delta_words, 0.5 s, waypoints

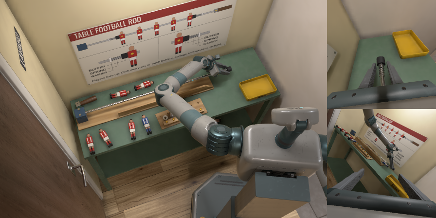R 592 1678 774, -73 12 67, 55 -48 68, 128. L 377 1724 1178, 70 67 25, 33 0 -94, 40. Base. Camera 1791, -1 89 46, 100 1 0

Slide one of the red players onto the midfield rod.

R right 0 L left 72 up 60 near 50 tipnear 6 ccw 5 tipleft 2 B500499500
